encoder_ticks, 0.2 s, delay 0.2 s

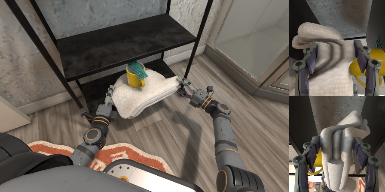R joints 27 -3 47 96 -63 -18, 634 19 288, 43 90 1, 1 0 -100, 63. L joints -37 13 121 -75 -19 -12, 457 300 307, 97 21 -13, 16 -13 98, 63. Torso joints 131. Head 19 54. Camera 122 24 856, 55 19 -81, 33 -95 0
2356,2011,2587,3135,1329,1842,63,1630,2192,3425,1194,1833,1914,63,131,2265,2662

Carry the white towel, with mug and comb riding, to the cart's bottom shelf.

2459,1979,2417,3190,1407,1753,50,1766,2358,3342,1522,1832,1713,50,132,2263,2663
